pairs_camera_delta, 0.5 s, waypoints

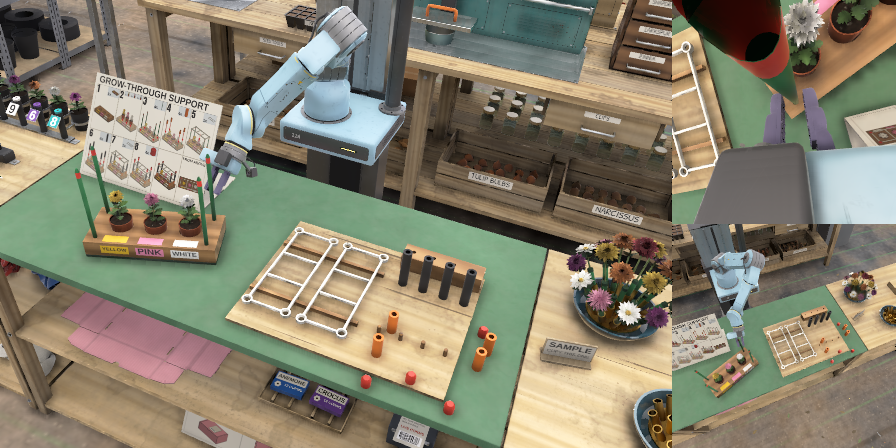R -305 -89 1551, -42 91 -8, -86 -36 36, 19. Base. Camera 1064, 5 -78 -63

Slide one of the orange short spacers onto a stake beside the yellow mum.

position x=+77 y=-37 z=-14 rotation rx=-1.2 ry=-5.7 rz=-3.9 grip=+19 | base forward=+0 left=+0 turn_left=+0.0
